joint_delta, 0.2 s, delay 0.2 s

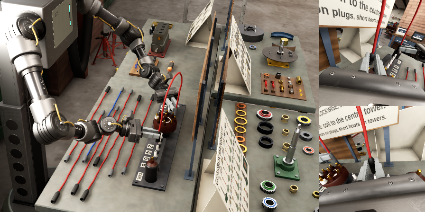R joints 38 39 -93 96 49 -28 48, 607 -200 162, 95 25 -19, 25 -97 0, 17. L joints 52 23 -93 70 18 10 61, 655 11 172, 56 -81 -14, -82 -57 -1, 15. Torso joints 880. Base. Camera 802 -1588 1219, -11 83 -55, 98 18 7

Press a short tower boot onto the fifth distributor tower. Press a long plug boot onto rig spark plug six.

R506496506484483503515483 L504491505477494513506485 B491500500
